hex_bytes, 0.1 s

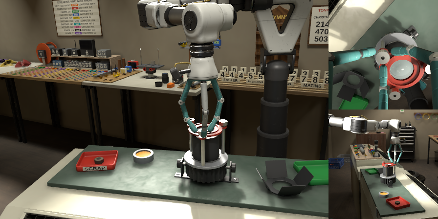R 89 326 777, 0 100 0, 1 0 100, 32, tips 0 -22 199, 19 12 199, -19 11 199. Base. Camera 1364, -2 32 95, 100 5 0

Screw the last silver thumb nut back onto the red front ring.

800800800800800800D08800800800800800800800800800800800800
